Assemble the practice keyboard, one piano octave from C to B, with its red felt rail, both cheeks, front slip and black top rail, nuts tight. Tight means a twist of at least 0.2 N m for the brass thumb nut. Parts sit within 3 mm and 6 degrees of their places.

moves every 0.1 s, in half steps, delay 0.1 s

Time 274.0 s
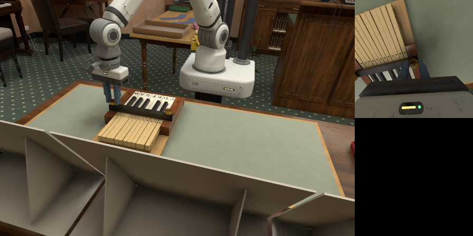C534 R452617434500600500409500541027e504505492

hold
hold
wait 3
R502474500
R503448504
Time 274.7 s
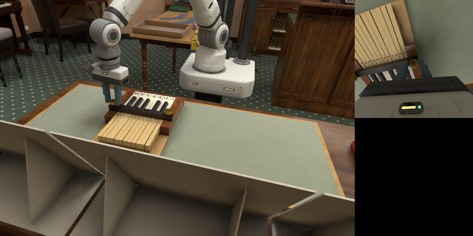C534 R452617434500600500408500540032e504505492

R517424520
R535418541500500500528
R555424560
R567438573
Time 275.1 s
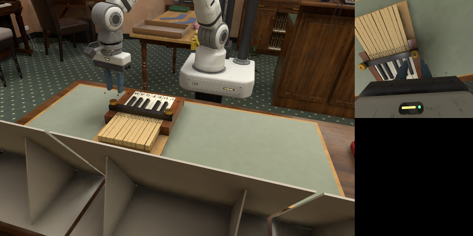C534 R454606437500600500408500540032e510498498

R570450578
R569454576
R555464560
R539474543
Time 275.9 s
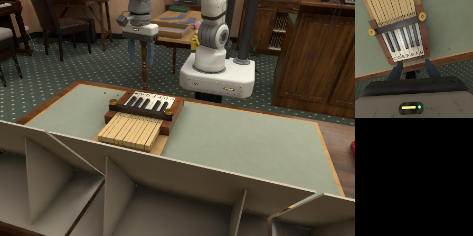C534 R474589459499600500408500540060e529485520

hold
hold
hold
hold
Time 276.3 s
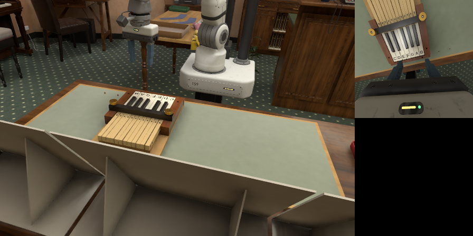C534 R474589459500600500408500540060e529486519

hold
hold
hold
hold
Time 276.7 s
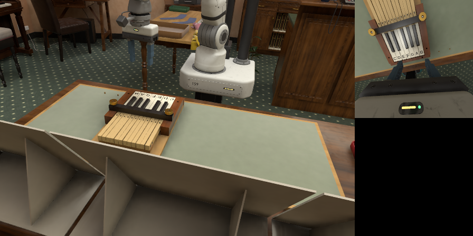C534 R474589459500600500408500540060e529486519

done
